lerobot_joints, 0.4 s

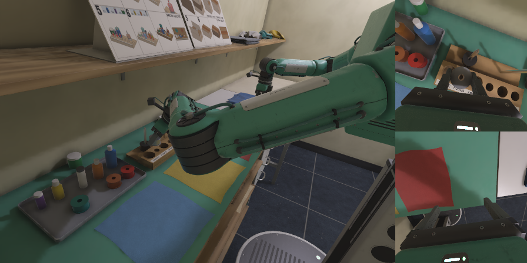R joints 30 67 -44 121 -113 90 -135, 446 -367 163, 0 0 -100, 0 -100 0, 110. L joints 60 30 -81 84 36 -69 -109, 715 166 92, 50 8 -86, 16 -99 0, 46. Torso joints 736. Base. Camera 237 743 546, 39 -79 -48, -86 -49 10
{"right_j1.pos": 29.8, "right_j2.pos": 67.1, "right_j3.pos": -43.6, "right_j4.pos": 120.8, "right_j5.pos": -112.8, "right_j6.pos": 90.5, "right_j7.pos": -135.4, "right_grip.pos": 100, "left_j1.pos": 60.0, "left_j2.pos": 30.2, "left_j3.pos": -81.0, "left_j4.pos": 84.3, "left_j5.pos": 36.0, "left_j6.pos": -68.9, "left_j7.pos": -109.0, "left_grip.pos": 42, "t1.pos": 735.8, "forward.pos": 0.0, "left.pos": 0.0, "turn_left.pos": 0.0}

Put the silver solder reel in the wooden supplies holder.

{"right_j1.pos": 29.8, "right_j2.pos": 67.1, "right_j3.pos": -43.5, "right_j4.pos": 120.8, "right_j5.pos": -112.8, "right_j6.pos": 90.4, "right_j7.pos": -135.4, "right_grip.pos": 100, "left_j1.pos": 61.5, "left_j2.pos": 24.4, "left_j3.pos": -82.1, "left_j4.pos": 82.4, "left_j5.pos": 37.0, "left_j6.pos": -68.9, "left_j7.pos": -113.1, "left_grip.pos": 33, "t1.pos": 735.9, "forward.pos": 0.0, "left.pos": -0.1, "turn_left.pos": 0.0}
